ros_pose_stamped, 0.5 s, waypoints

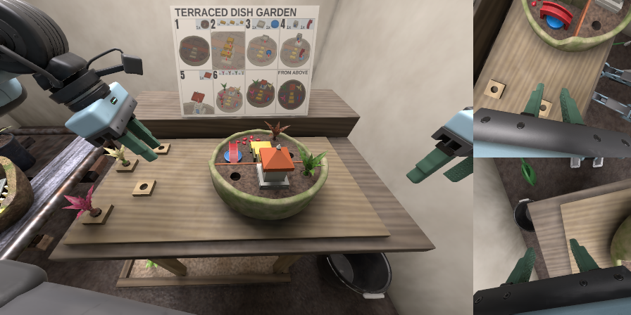R 471 -322 147, 1 -2 -100, -19 98 -2, 62. L 451 228 151, 11 -36 -93, -94 -35 2, 30. Base. Head 9 46. Camera 238 13 378, 69 11 -72, 16 -99 0
right_pose: {position: {x: 0.4707, y: -0.3222, z: 0.1474}, orientation: {x: -0.094, y: 0.996, z: -0.009, w: 0.002}}
right_gripper: {position: 0.0622}
left_pose: {position: {x: 0.4506, y: 0.2276, z: 0.1509}, orientation: {x: 0.808, y: -0.557, z: 0.152, w: 0.119}}
left_gripper: {position: 0.0301}
base: {forward: 0.0000, left: 0.0000, turn_left: 0.000}
head: {pan: 0.156, tilt: 0.805}

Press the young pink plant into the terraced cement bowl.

right_pose: {position: {x: 0.4707, y: -0.3222, z: 0.1475}, orientation: {x: -0.094, y: 0.996, z: -0.009, w: 0.002}}
left_pose: {position: {x: 0.3556, y: 0.3954, z: 0.1200}, orientation: {x: 0.633, y: -0.737, z: 0.146, w: 0.187}}
base: {forward: -0.0001, left: 0.0001, turn_left: 0.000}
